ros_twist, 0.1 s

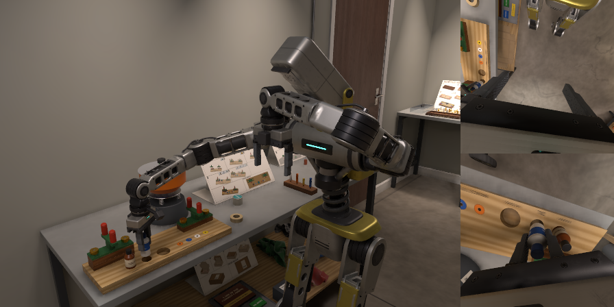R 552 -375 91, 0 0 -100, 86 51 -1, 33. L 276 -37 391, 0 0 -100, 0 100 0, 110. Base. Camera 1038 668 773, -62 -72 -31, -76 65 -3

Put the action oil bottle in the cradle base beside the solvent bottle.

right_twist: {linear: {x: 0.000, y: 0.001, z: -0.064}, angular: {x: 0.06, y: -0.07, z: 0.00}}
right_gripper: {position: 0.023}
left_twist: {linear: {x: 0.000, y: 0.000, z: 0.000}, angular: {x: 0.00, y: 0.00, z: 0.00}}
left_gripper: {position: 0.110}
cmd_vel: {linear: {x: 0.000, y: 0.000}, angular: {z: 0.00}}
